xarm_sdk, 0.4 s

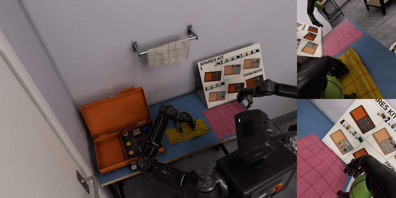R 400 -293 84, 2 2 -100, 100 5 2, 45, tips 15 17 124, 21 77 126, 4 77 125, -13 78 121, -28 80 109. L 458 61 21, -1 0 -100, 14 99 0, 52, tips 15 -13 124, 21 -80 125, 4 -81 125, -13 -81 122, -27 -83 110. Base. Camera -305 486 1152, 69 -21 -69, -42 -89 -15
right.set_servo_cartesian([400.1, -292.8, 84.4, 178.9, -1.4, 92.8])
right.set_gripper_position(402)
right.move_thumb(15.2, 16.7, 124.2)
right.move_index(20.8, 77.1, 125.6)
right.move_middle(4.0, 77.1, 125.1)
right.move_ring(-12.6, 77.6, 121.3)
right.move_little(-28.0, 80.0, 109.3)
left.set_servo_cartesian([458.5, 61.0, 20.7, 179.8, -0.4, 172.1])
left.set_gripper_position(461)
left.move_thumb(15.3, -13.4, 124.2)
left.move_index(21.5, -80.3, 125.1)
left.move_middle(3.6, -80.6, 124.8)
left.move_ring(-12.6, -80.6, 121.7)
left.move_little(-27.3, -83.0, 109.6)
base.move(0.0, 0.0, 0.0)

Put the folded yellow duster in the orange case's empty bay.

right.set_gripper_position(401)
right.move_thumb(15.2, 16.5, 124.2)
right.move_index(20.7, 76.8, 125.6)
right.move_middle(4.0, 77.2, 125.1)
right.move_ring(-12.5, 77.7, 121.3)
right.move_little(-28.0, 80.2, 109.3)
left.set_servo_cartesian([458.5, 60.8, 17.6, 179.8, -0.4, 172.1])
left.set_gripper_position(460)
left.move_thumb(15.3, -13.3, 124.2)
left.move_index(21.4, -80.4, 125.1)
left.move_middle(3.6, -80.7, 124.8)
left.move_ring(-12.6, -80.8, 121.8)
left.move_little(-27.3, -83.2, 109.6)
